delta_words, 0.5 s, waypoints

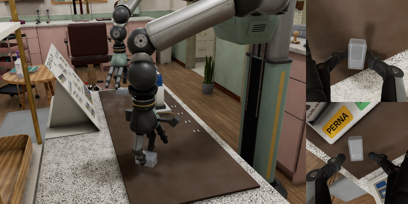R -161 403 1290, 0 100 0, -35 0 -94, 45, tips 0 -32 145, 23 99 132, 0 30 147, -23 103 129. L -31 426 675, 0 100 0, -40 0 -92, 24, tips 0 21 144, 23 -93 137, 0 -21 146, -23 -91 138. Base. Camera 1231, -1 37 93, 100 3 0

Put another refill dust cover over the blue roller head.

R right 0 open 1t500500500i500505496m500500500r500500500 L right 11 up 57 away 102 cw 13 close 15t500472486i500507503m500542475r500505503 B500500500
